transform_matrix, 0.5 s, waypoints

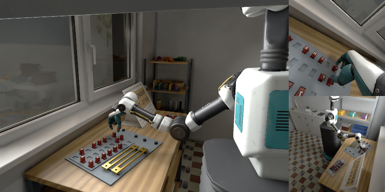R 650 -354 83, 0 0 -100, 93 -37 -1, 22, tips 15 21 124, 15 73 125, 7 43 74, -10 40 66, -21 39 60. Base. Camera 254 582 544, 22 -94 -25, -97 -23 2
matrix: 0.369 0.930 -0.005 0.650 0.930 -0.369 0.003 -0.354 0.001 -0.005 -1.000 0.083; gripper: 0.022; thumb: 0.015 0.021 0.124; index: 0.015 0.073 0.125; middle: 0.007 0.043 0.074; ring: -0.010 0.040 0.066; little: -0.021 0.039 0.060
base: 0.000 0.000 0.000

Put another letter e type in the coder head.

matrix: 0.369 0.929 -0.003 0.725 0.929 -0.369 0.002 -0.235 0.001 -0.003 -1.000 0.071; gripper: 0.021; index: 0.015 0.072 0.125; ring: -0.010 0.041 0.065; little: -0.021 0.039 0.059
